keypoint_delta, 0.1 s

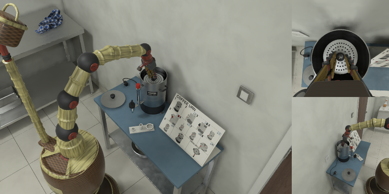R 50 1249 1412, 21 96 20, 69 0 -72, 31. Base. Camera 1557, 0 72 69, 100 0 0

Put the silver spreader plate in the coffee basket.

R500501500488499512512499488 B500500500
